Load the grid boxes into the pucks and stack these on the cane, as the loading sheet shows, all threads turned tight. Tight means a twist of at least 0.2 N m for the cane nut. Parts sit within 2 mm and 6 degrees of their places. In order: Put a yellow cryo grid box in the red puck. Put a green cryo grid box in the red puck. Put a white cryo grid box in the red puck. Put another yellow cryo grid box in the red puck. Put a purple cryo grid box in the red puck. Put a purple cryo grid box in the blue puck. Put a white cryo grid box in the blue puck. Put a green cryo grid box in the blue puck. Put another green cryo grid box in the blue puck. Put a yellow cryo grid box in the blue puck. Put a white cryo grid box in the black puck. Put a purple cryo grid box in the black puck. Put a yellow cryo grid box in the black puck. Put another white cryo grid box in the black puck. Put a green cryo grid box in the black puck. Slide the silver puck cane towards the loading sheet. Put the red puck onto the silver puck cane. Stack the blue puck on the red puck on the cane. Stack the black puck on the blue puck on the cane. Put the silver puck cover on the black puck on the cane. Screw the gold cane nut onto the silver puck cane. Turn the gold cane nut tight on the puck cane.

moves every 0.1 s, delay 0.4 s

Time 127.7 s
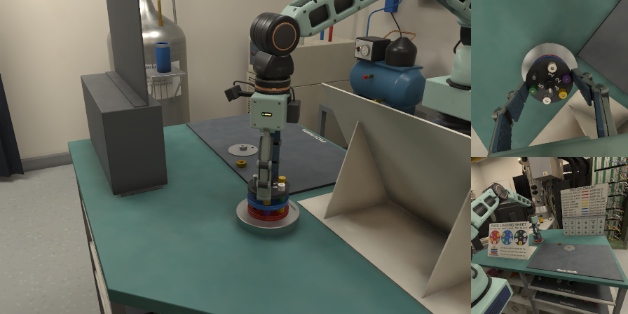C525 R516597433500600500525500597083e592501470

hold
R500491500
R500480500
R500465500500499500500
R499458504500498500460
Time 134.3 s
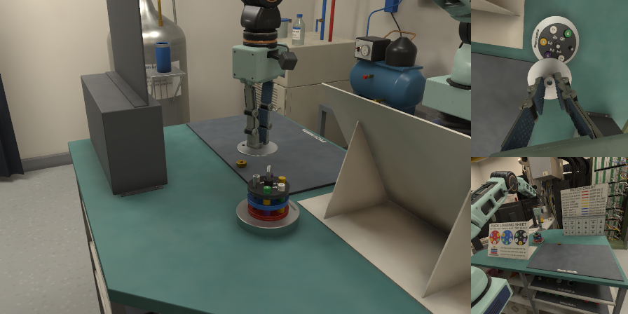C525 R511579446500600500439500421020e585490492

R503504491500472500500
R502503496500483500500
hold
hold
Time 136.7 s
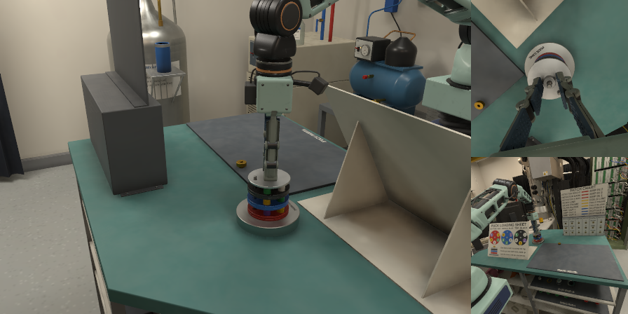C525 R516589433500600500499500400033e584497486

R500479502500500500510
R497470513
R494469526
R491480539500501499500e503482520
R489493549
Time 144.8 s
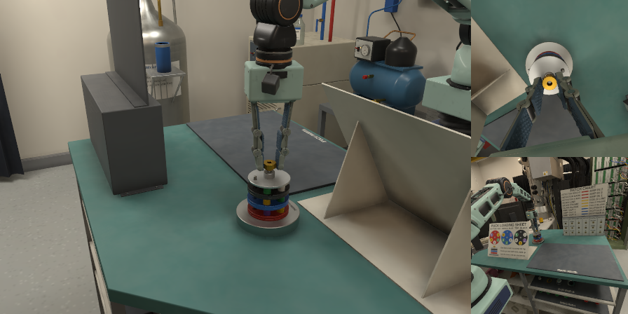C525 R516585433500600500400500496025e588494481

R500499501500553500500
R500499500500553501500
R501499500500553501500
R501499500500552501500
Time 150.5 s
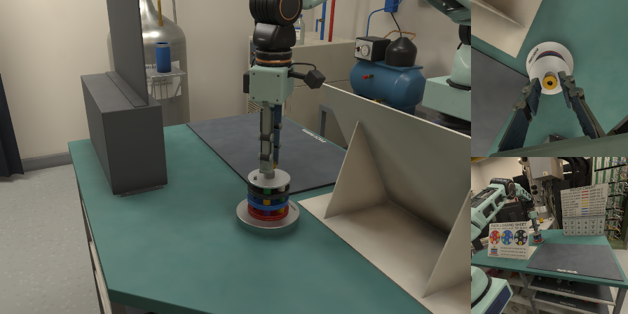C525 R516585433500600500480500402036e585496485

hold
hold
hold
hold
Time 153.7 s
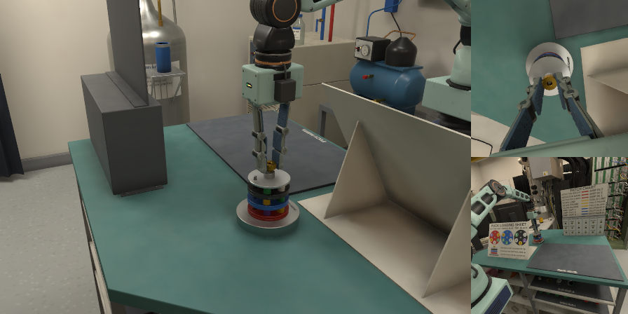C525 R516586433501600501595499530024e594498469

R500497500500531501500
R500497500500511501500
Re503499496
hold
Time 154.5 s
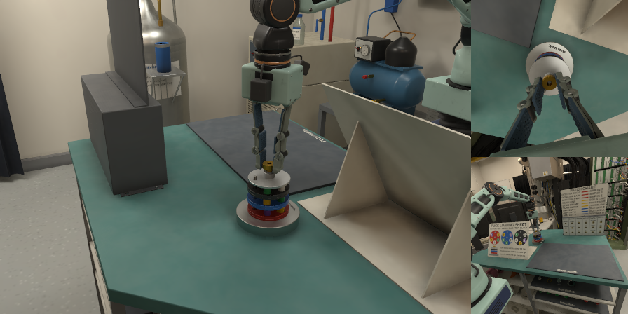C525 R516586433501600500585499447024e596499466

hold
R500502500500496500500
R501501500500478500500
R500500500501459499500
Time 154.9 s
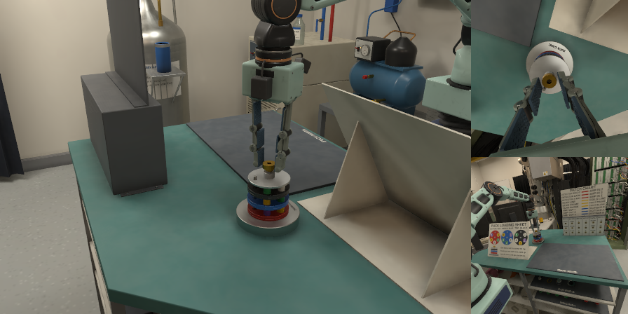C525 R516584433500600500585500447036e596499466

R500500500501450499500
R500501500500447500500
R500500500500447500500
R500500501500448499500
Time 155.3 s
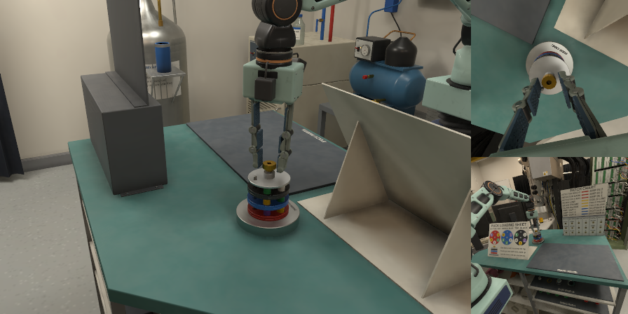C525 R516585433500600500597500476036e596498467

R500500500500448499500
R500500500501448500500
R501500500501448500500
R500500500500448500500
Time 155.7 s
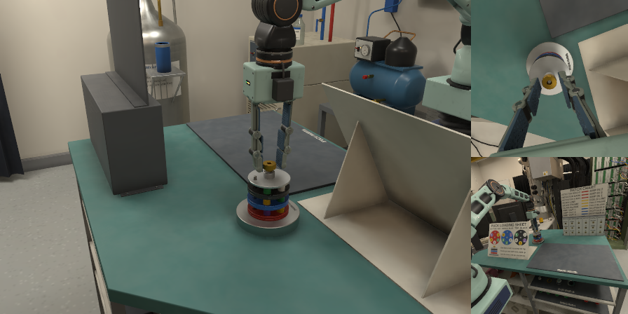C525 R516585433500600500590500543036e595497469

R499500501500448499500
R500500500501448499500
R500500500501449500500
R501500500500447500500
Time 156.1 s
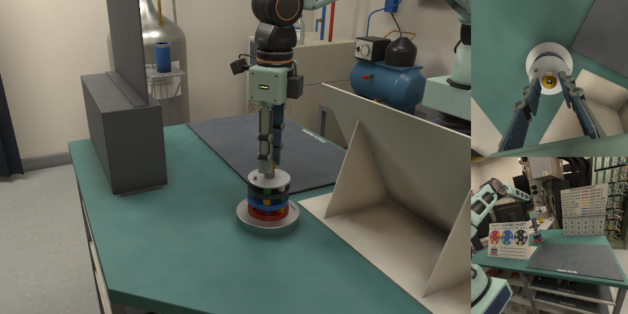C525 R516585433499600500523500597036e593495473

R500500501500448499500
R500500500500447499500
R500501500500448500500
R500500499500448500500
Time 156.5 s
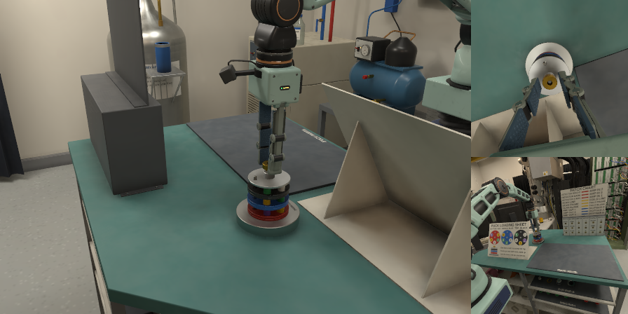C525 R516585433499600500449500586036e591494476

R500500500501448500500
R500501500501448499500
R500500500500447499500
R500500500500448500500
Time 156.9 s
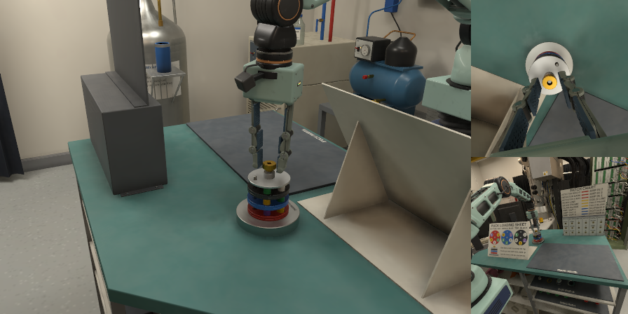C525 R516585433500600499406500533036e589494479

R500500500500448500500e498500503
R500500499501447500500
R500500500501447500500
R500500501500448499500
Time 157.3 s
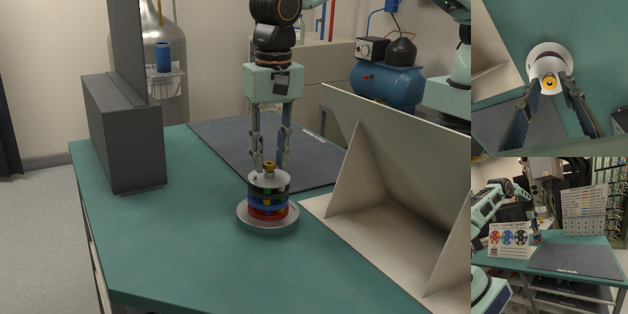C525 R516585433500600499410500457036e587495482

R500500501500448499500
R500501500500451500500
R501501499500470500500
hold
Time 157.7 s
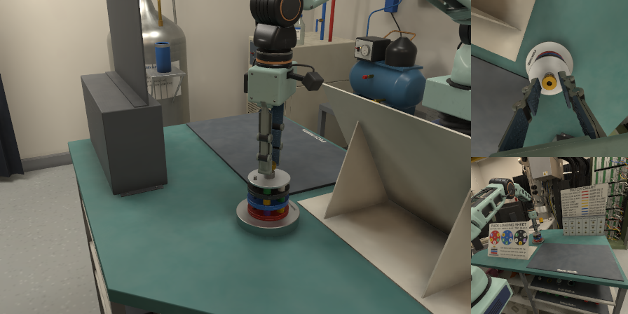C525 R516585433500600500467500406036e586495484

R499501500500499500500
hold
R500500500500500500480
hold
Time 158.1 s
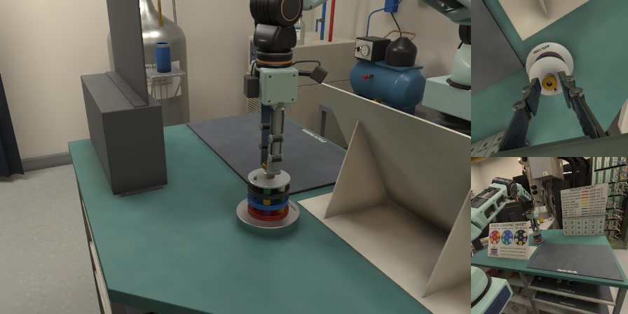C525 R516585433500600500523500403036e584496486

hold
hold
hold
hold
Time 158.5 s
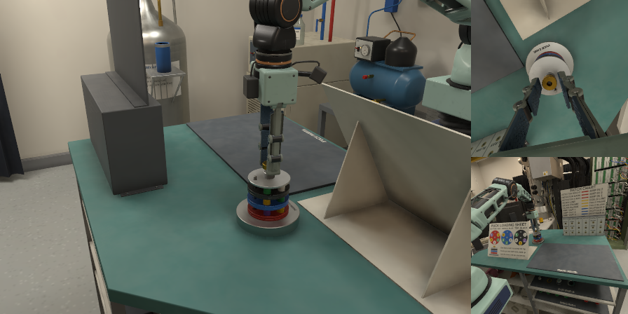C525 R516585433500600500523500403025e584496486

R500500500500512500500
R500500500500533500500
R500500500500547500500
R500500500500551501500
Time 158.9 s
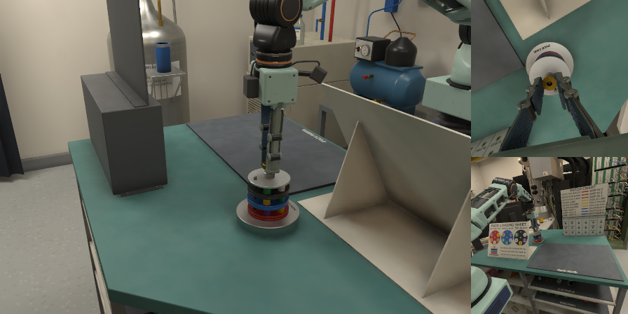C525 R516585433500600500523500403024e584496486

R500500500500552501500
R500500500499552501500
R500500500499552500500
R500500500500553500500
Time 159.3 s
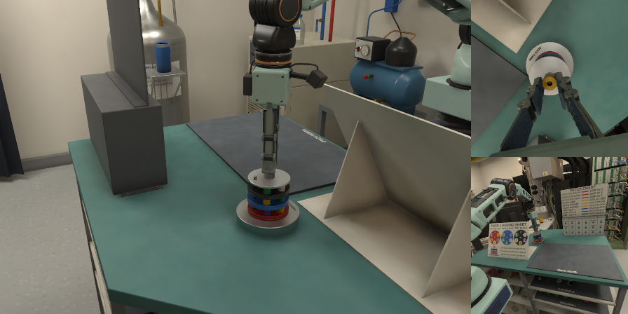C525 R516585433500600500463500407024e586496484

R500499500500552501500
R500499501500553501500
R500499501500553501500
R500499501500552501500
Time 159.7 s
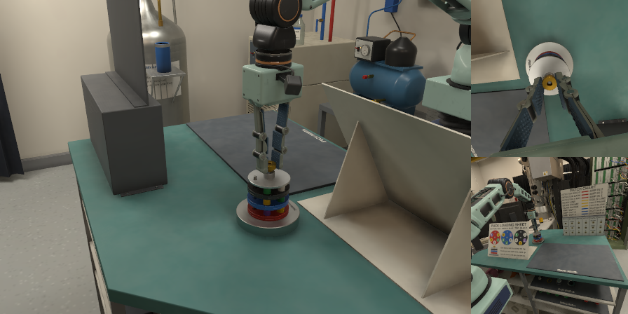C525 R516585433500600500408500460024e587495481

R500499501500552501500
R501499501500552501500
R501499500500552501500
R501499500500553500500
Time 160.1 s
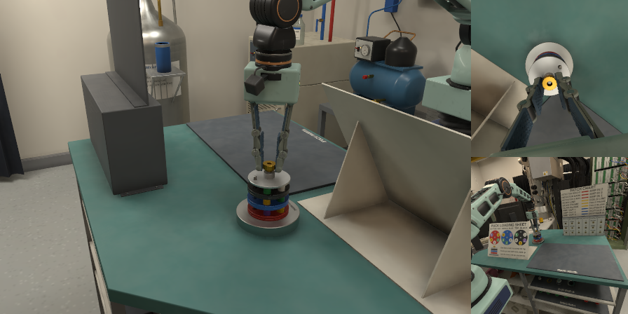C525 R516585433500600500407500537024e589495478

R501498500500552500500
R501498500500553501500
R501498500500553501500
R501498500500552501500
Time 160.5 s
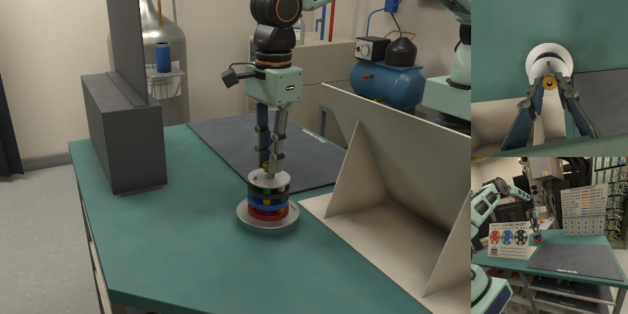C525 R516585433500600500460500592024e591495475

R501498500499552500500
R501498500499553500500
R501498500500552501500
R501498499500553501500
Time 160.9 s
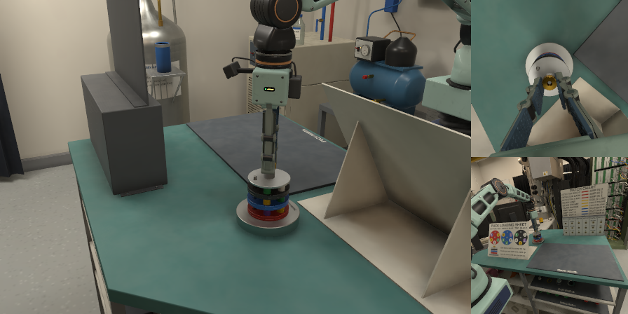C525 R516586433500600500537500593024e593496472

R501498499500552501500
R501497499499552501500
R501497499499552501500
R500497499500552501500
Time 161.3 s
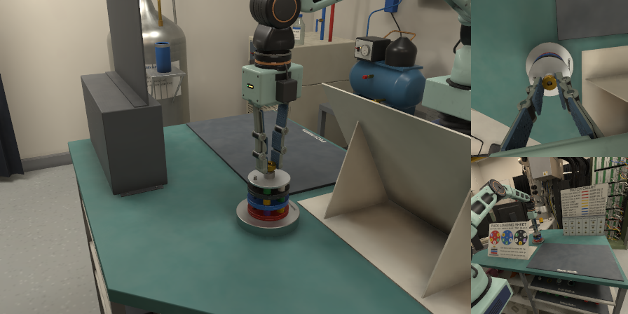C525 R516586433500600501592499539024e594497469

R500497499500540501500
R500497499500519501500
hold
hold
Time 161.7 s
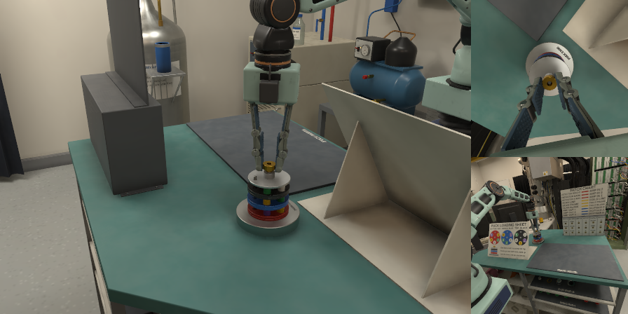C525 R516586433501600500596499472024e595498468

R500497499500500501512
hold
hold
hold
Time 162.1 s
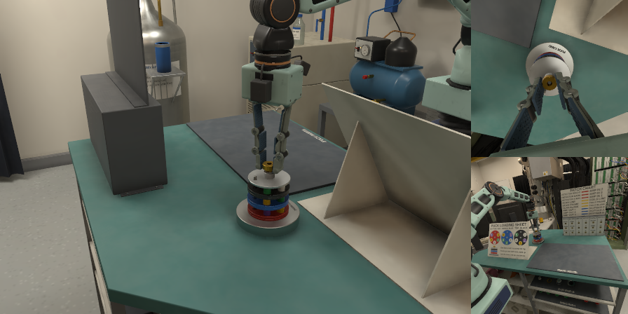C525 R516586433501600500585499447024e596499467

R500501501500496500500
R500501501500478500500
R500500501501459500500e498499502
R500500500501449499500
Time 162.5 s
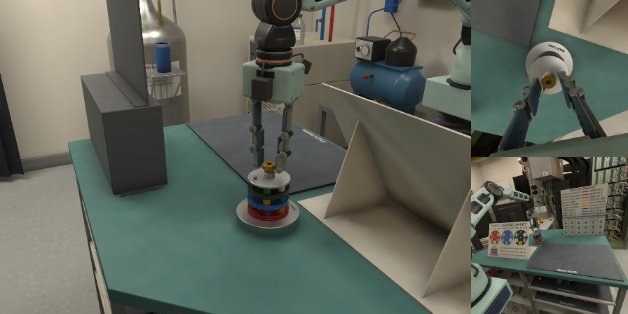C525 R516585433500600500585500447036e596498466

R500500499500448499500
R500501500500448500500
R500500501500448500500
R500500500500448499500
